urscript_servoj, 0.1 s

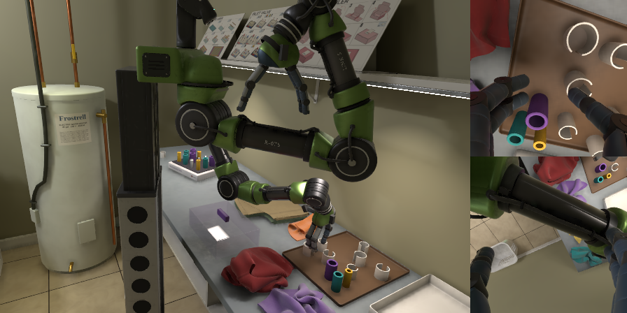R joints 29 79 128 20 115 -14, 233 -344 1479, 0 0 -100, 100 0 0, 126, tips 0 -75 146, 12 74 147, -12 74 147. L joints -46 26 84 -40 -99 -112, 510 -125 951, -1 1 -100, 84 54 0, 45, tips 0 32 145, 12 -31 147, -12 -31 147. Torso joints 674. Base. Camera 37 -1031 1590, 15 94 -32, 99 -15 5
servoj([0.5025, 1.3815, 2.2405, 0.3494, 2.0027, -0.2459]) # right
rq_move(0) # right
set_thumb([0.000, -0.075, 0.146]) # right
set_index([0.012, 0.074, 0.147]) # right
set_middle([-0.012, 0.074, 0.147]) # right
servoj([-0.8058, 0.4554, 1.4590, -0.6942, -1.7217, -1.9472]) # left
rq_move(164) # left
set_thumb([0.000, 0.032, 0.145]) # left
set_index([0.012, -0.031, 0.147]) # left
set_middle([-0.012, -0.031, 0.147]) # left
set_torso([0.674])
set_base([0.000, 0.000, 0.0000])

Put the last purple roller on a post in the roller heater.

servoj([0.5021, 1.3818, 2.2407, 0.3486, 2.0018, -0.2465]) # right
servoj([-0.8433, 0.5889, 1.2261, -0.6813, -1.6248, -1.8900]) # left
rq_move(163) # left
set_index([0.012, -0.030, 0.146]) # left
set_middle([-0.012, -0.031, 0.146]) # left
set_base([0.000, 0.000, 0.0002])
